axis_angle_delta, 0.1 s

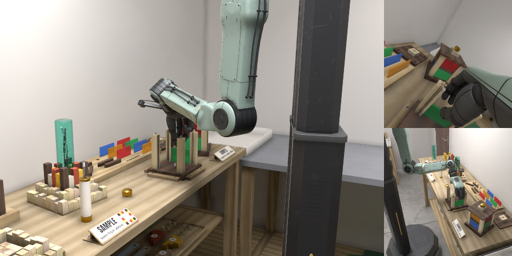R 332 -392 88, -3 -17 -99, -26 -95 17, 16, tips 19 39 148, 31 74 150, 8 74 149, -13 48 79. Base. Camera -4 1083 467, 19 -96 -21, -98 -19 1

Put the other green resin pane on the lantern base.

position: 0.0 0.0 3.3; rotation: 0.72 0.65 -0.22 0.1; gripper: 1.5; thumb: 0.0 0.0 0.0; index: 0.0 0.0 0.0; middle: 0.0 -0.1 0.0; ring: 0.0 0.0 0.0
base: 0.0 0.0 0.0
